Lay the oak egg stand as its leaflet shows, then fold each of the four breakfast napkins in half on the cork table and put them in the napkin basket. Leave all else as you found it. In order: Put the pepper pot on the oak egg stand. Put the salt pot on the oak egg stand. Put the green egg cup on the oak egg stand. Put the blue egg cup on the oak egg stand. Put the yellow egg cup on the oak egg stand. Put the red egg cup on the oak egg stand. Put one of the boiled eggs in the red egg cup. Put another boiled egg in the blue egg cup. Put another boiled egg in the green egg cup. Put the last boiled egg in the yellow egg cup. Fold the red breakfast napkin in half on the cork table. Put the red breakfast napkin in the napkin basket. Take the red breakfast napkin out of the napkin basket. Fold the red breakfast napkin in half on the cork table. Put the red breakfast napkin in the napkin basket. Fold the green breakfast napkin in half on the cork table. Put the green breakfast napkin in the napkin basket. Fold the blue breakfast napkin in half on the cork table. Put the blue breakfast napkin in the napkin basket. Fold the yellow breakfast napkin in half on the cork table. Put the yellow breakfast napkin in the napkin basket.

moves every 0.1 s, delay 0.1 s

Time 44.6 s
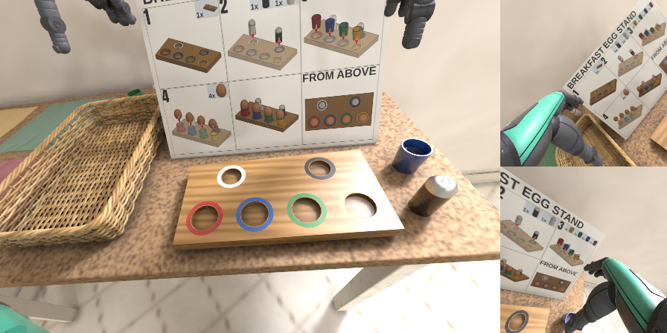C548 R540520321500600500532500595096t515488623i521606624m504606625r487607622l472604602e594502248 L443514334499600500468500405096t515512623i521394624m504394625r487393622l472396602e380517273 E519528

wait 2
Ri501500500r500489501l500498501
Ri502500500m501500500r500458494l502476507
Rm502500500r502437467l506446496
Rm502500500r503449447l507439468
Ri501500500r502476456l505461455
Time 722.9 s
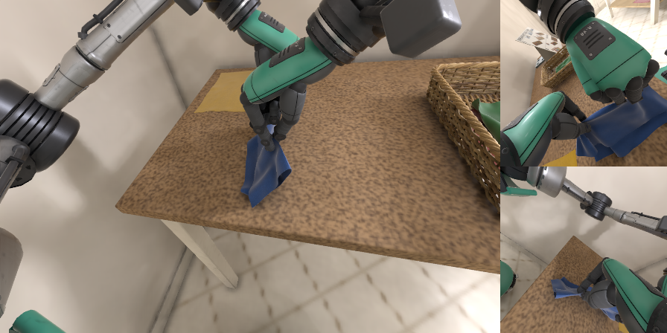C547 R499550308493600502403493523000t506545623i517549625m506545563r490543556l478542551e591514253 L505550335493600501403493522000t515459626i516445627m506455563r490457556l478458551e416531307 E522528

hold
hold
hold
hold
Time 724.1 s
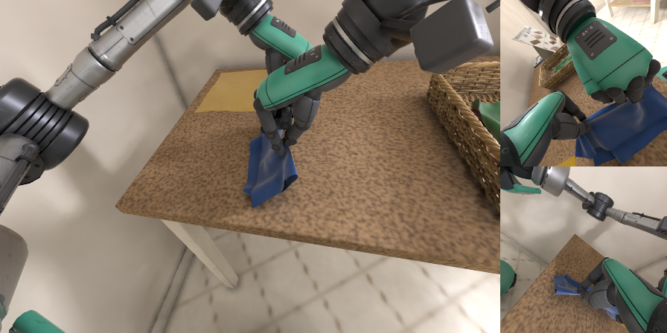C547 R503552307492600502403491523000t506545623i517549625m506545563r490543556l478542551e594516251 L509553334492600501403492523000t515459626i516445627m506455563r490457556l478458551e418531308 E522528

R519511494500500502500 L520511496501500502500
R520512494500500502500 L521512496500500502500
R520512495500499502500 L521512496500500502500e516499504
R520512495 L520513496501500502500
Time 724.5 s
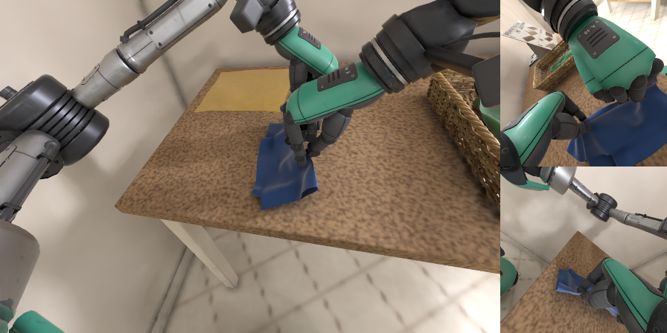C547 R511557304489599503403488523000t506545623i517549625m506545563r490543556l478542551e600520245 L517557332489599502403489523000t515459626i516445627m506455563r490457556l478458551e425532310 E522528

R520512495500500501500 L519512496
R520513495501500501500 L520512496501500501500
R519513495500500502500 L519512495
R517511496e510506485 L517511496501500501500
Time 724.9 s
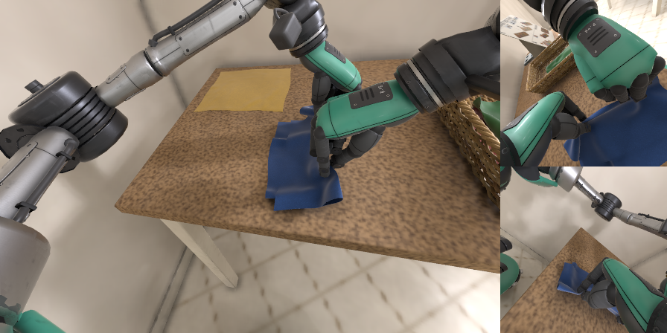C547 R519562302486599503404486522000t506545623i517548625m506545563r490543556l478542551e606525238 L526563330486599503404486523000t515459626i516445627m506455563r490457556l478458551e432532311 E522528

R514509496500500501500 L514510497
R510507497 L511507497
R507506498 L507505498500500501500
R504502499 L504502500
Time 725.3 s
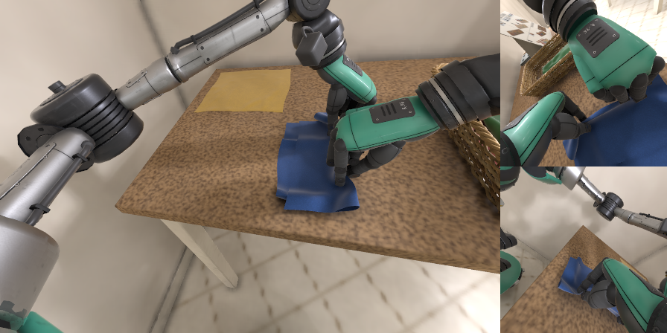C547 R525567301485599503404484522000t506545623i517548625m506545563r490543556l478542551e609528233 L531567329485599504404485522000t515459626i516445627m506455563r490457556l478458551e437534311 E522528

hold
hold
hold
R501501501501500501500 L501500500
R502502502 L502501502500500501500
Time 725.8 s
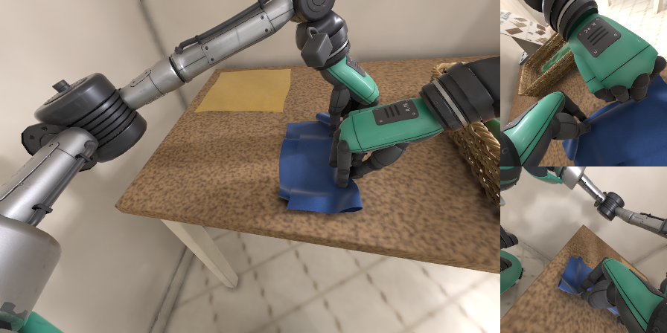C547 R526567301485599503404485522000t506545623i517548625m506545563r490543556l478542551e609528232 L532567329485599504404484522000t515459626i516445627m506455563r490457556l478458551e439534312 E522528

R503502503500500502500 L503502503500500502500
R504502504500500503500 L504503504501500502500
R505503505501500503500 L505503505501500503500
R506503506501500503500 L505502506501500503500
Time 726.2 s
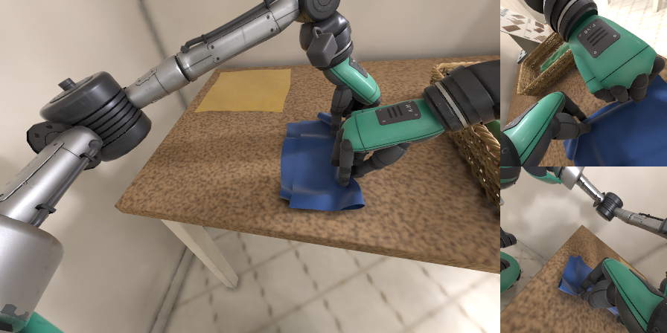C547 R527568302482598504404481522000t506545623i517548625m506545563r490543556l478542551e610530232 L533568330483598504404482522000t515459626i516445627m506455563r490457556l478458551e441533312 E522528

R506502506501500503500 L505502506501500503500
R505501506501500502500 L505502507
R505501507501500502500 L505501508501500502500
R505501507500500502500 L505500507501500502500
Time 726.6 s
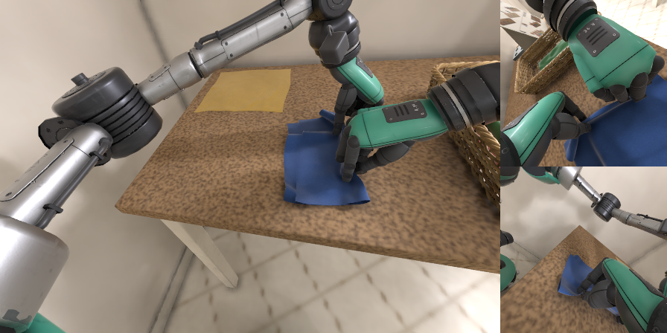C547 R529569305478597505405477522000t506545623i517548625m506545563r490543556l478542551e610532231 L535569333479598505405478522000t515459626i516445627m506455563r490457556l478458551e446533311 E522528

R504500506500500502500 L505500506501500502500
R503500505 L504499505
R503500504501500501500 L503499504500500501500
R502500503 L502499503
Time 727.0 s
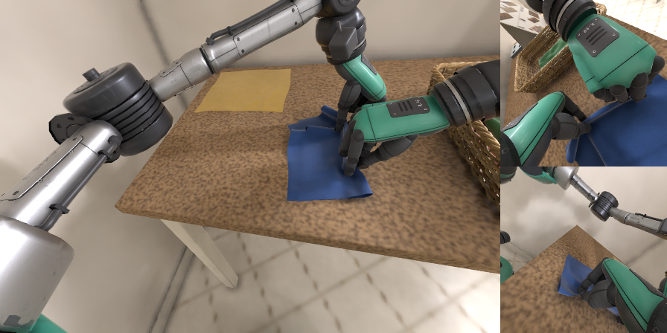C547 R531569308475597505406475522000t506544623i517548625m506545563r490543556l478542551e609534232 L537570336476597506406475522000t515459626i516445627m506455563r490457556l478458551e450532311 E522528

hold
hold
hold
L500500500
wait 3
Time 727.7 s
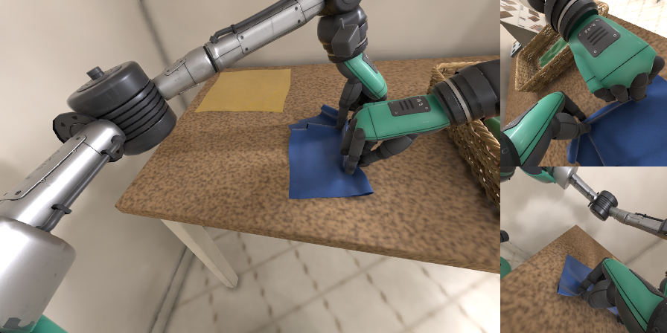C547 R532569309475597506406474522000t506544623i517548625m506545563r490543556l478542551e609534232 L538570337475597506406475522000t515459626i516445627m506455563r490457556l478458551e452531311 E522528

L499495500500499499500t502484495i503517494r500500501
L499490500500497498500t501495497i501507497m500501504r500501502l501501502
L497485501499496497500t500508499i499492500m500501509r500502505l501502506e492493501
Re500497500 L494483502499495496500t500513498i498488499m500499508r500502508l500502505
L489486504500494495500t500515499i499487499m500500503l500501503
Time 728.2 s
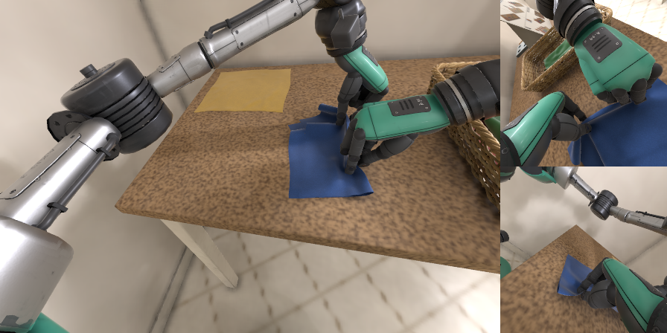C547 R532569309475597506406474522000t506545623i517548625m506545563r490543556l478542551e609534232 L538567337477597505405477519000t515460625i516445626m506456565r490458557l479459552e450530311 E522528

L485490507500492494500t500509499i499493499m500500502l500500502
L481496508499490493500t500503500r500500502
L479498510499488492500m500500502r500500502l500500502
L477500510500488493500m500500502l500500502
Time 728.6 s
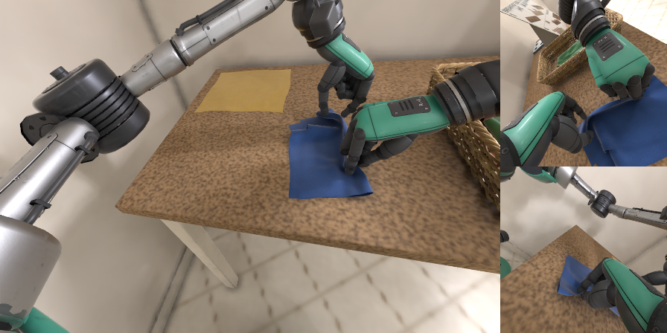C547 R532570309475597506406474522000t506544623i517548625m506545563r490543556l478542551e609534232 L532562340486599502401486507013t515473624i515433625m507456572r490460565l479461557e440530312 E522528

L477501510500488493500
L479501509500489493500i500501500
L482503508500490494500
L485506507500493496500
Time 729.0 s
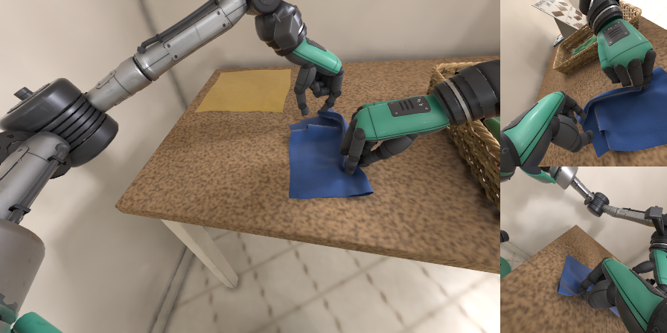C547 R532569309475597506406474522000t506544623i517548625m506545563r490543556l478542551e610534232 L524562344496600500400496491013t515473624i515433625m507456574r490460566l478461559e426534310 E522528

L488510505500496497500
L493510503501498498500
L496508501501498499500
L498504501
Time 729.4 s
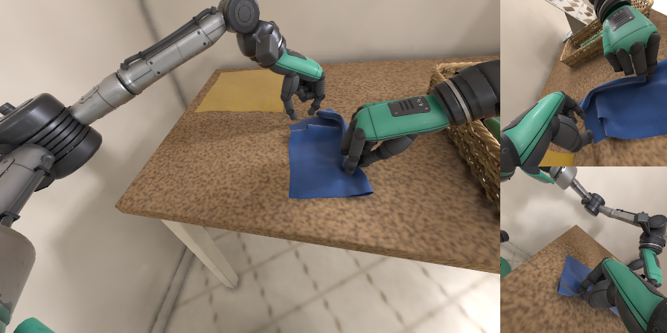C547 R532570309475597506406474522000t506544623i517548625m506545563r490543556l478542551e610534232 L518566347502600500402502482013t515473624i515434625m507456574r490460566l478461559e419537308 E522528

L499502500
hold
hold
L501503499
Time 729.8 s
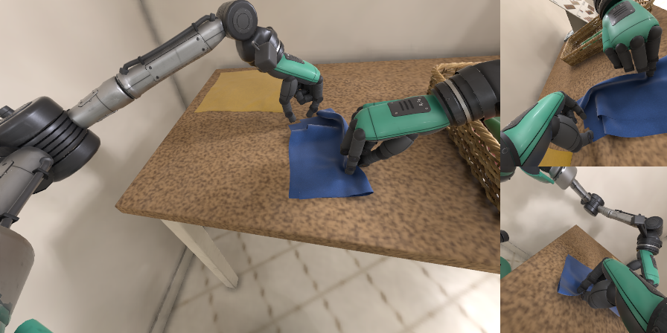C547 R532570309475597506406474522000t506544623i517548625m506545563r490543556l478542551e610534232 L518567347503600501402503481013t515473624i515434625m507456574r490460566l478461559e418537308 E522528

L501507498500500499500e498500500
L501508498
L500506499
L500504499
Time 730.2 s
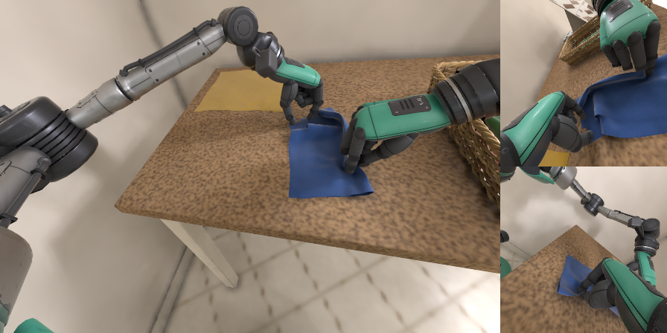C547 R531569309475597506406474522000t506544623i517548625m506545563r490543556l478542551e610533232 L518569346503600501402503481013t515473624i515434625m507456574r490460566l478461559e418537307 E522528

L500503499
hold
hold
Lt501495499i501504499m500500499r500500499
Lt501491498i501508498m500500497r500500497l501500497
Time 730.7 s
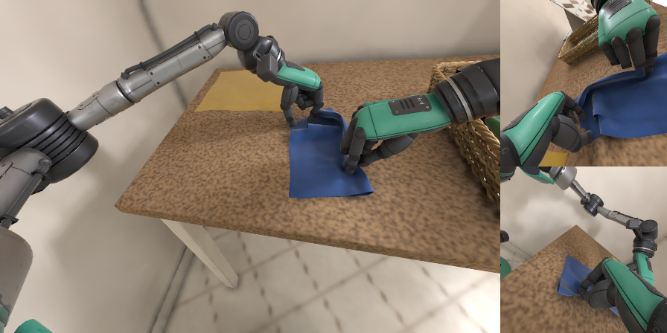C547 R532569309475597506406474522000t506544623i517548625m506545563r490543556l478542551e610533232 L518570346503600501402504481013t515473624i515434625m507456574r490460566l478461559e418538307 E522528

R500499500 L501502502i501508498
L502502504m500500497r500500497
L502501505t500506502i499493502m499500502r500500502l500500502
L502501506t499508502
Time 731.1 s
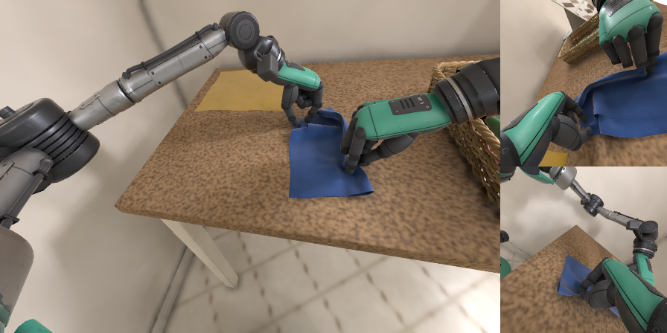C547 R532569309475597506406474522000t506544623i517548625m506545563r490543556l478542551e610533232 L518571347503600501402503481002t516466623i516442623m507456571r490460563l479461556e418538308 E522528

L502501508t498509502
L501502510t497508501m500500502l500500502
L501502508t496507501l500500501
Lt495505501
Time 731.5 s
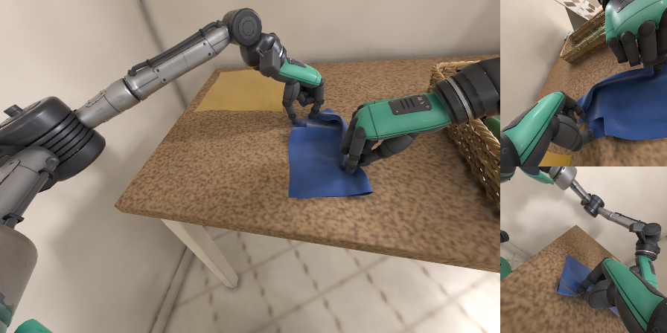C547 R532569309475597506406474522000t506544623i517548625m506545563r490543556l478542551e609533232 L519570350504600501402504481012t518472624i515434625m506456574r490460566l479461559e420538308 E522528

Lt494504501
hold
L500500500500500500500t494502500
Lt494502500
Lt495501500
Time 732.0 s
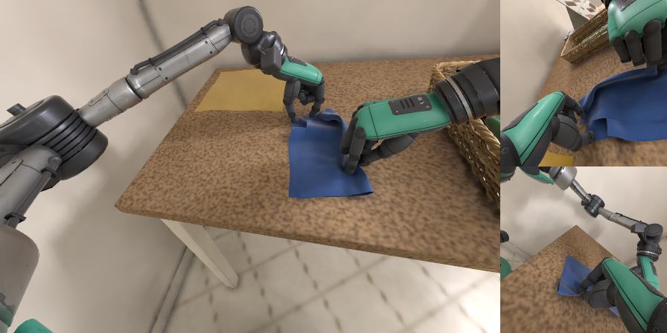C547 R532569309475597506406474522000t506544623i517548625m506545563r490543556l478542551e610533232 L520570350503600500402503481015t515475625i515434625m506456575r490460566l479461560e421538309 E522528

Lt497500500
hold
Lt500499499
Lt501498499
L499500500500501499500
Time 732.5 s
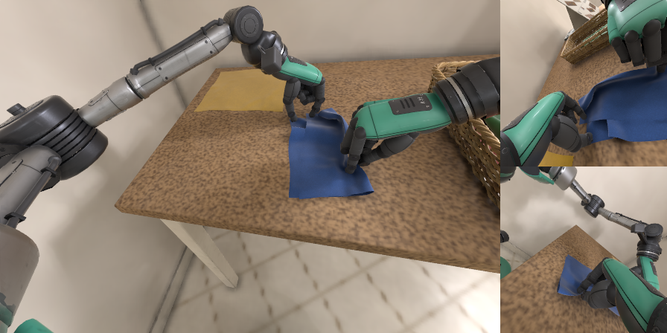C547 R532569309475597506406474522000t506544623i517548625m506545563r490543556l478542551e610533232 L520570350503600500402503481015t512475625i515434625m506456575r490460566l479461560e421538308 E522528

L498500500501502495500
L497501500502503491500t502498500
L498501501
L500502504501501498500
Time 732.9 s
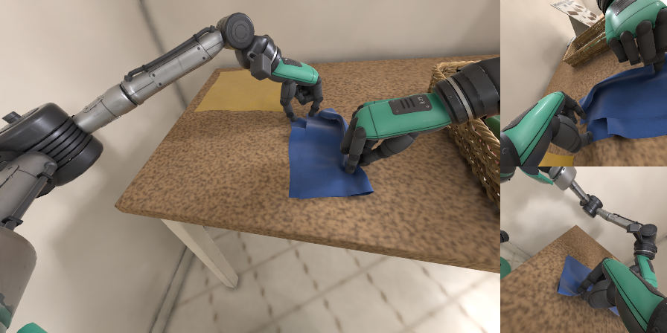C547 R532569309475597506406474522000t506544623i517548625m506545563r490543556l478542551e610533232 L519570350511599502402512484013t514473624i515434625m506456575r490460566l479461560e418540307 E522528

L503502506t501499500
L503502508
L503503510
L502502510
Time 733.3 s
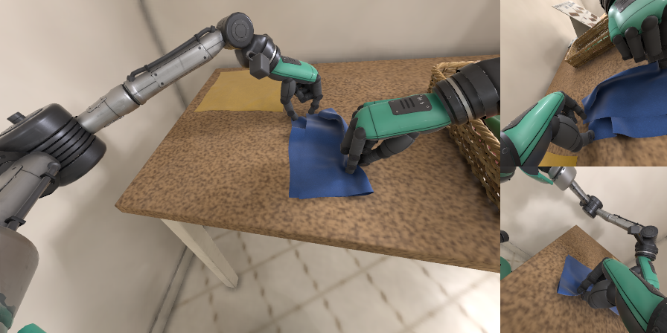C547 R532569309475597506406474522000t506544623i517548625m506545563r490543556l478542551e610533232 L520570353512599502402512484013t517473624i515434625m506456575r490460566l479461560e419540308 E522528

L502502507t496498500
L501502505t495498500
hold
L500502502t495499500
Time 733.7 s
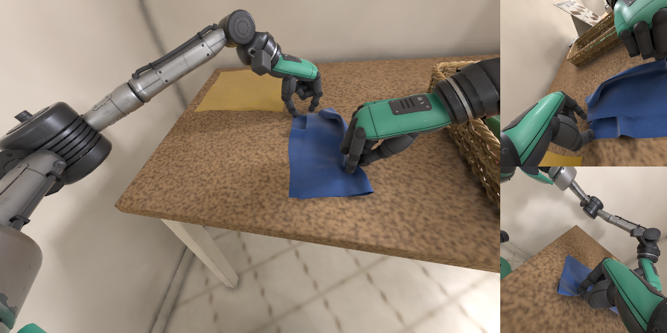C547 R532569309475597506406474522000t506544623i517548625m506545563r490543556l478542551e610533232 L520570355512599502402512484011t517471624i515434625m506456575r490460566l479461560e421540308 E522528

Lt495500500
Lt495501500
hold
R500499500t510510497i502489495 L500501501t496502500
R500496500500500499500t510502499i500497498m500499503r500498502l500499501 L500499501500501501500
R500493501499500497500t509489501i498512501m500499506r500498504l500499503 L499496500500502502500t497503500
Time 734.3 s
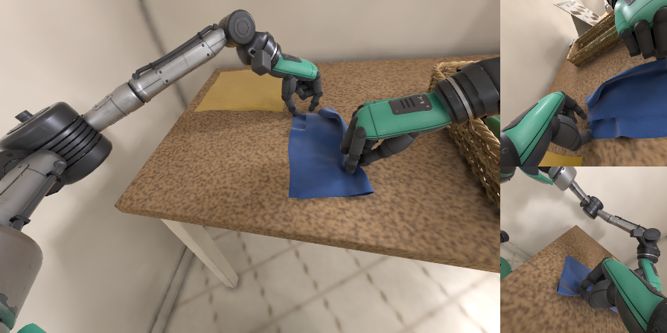C547 R532569309475597506406474522000t506544623i518548625m506545563r490543556l478542551e610533232 L521570356512599502402512484011t515471624i515434625m506456575r490460566l479461560e421540308 E522528

R499489500499500496500t508483502i496519501m500498509r500498509l501498507 L499492498499504502500
R498486500499500495500t510482502i497520501m500499508r500499508l501498507 L499489496499504503500t502501500
R494486499498500493500m500499504 L500489493500505505500t503500500
R489488499498500490500t501496500i500503500m500500502 L500491491500507506500
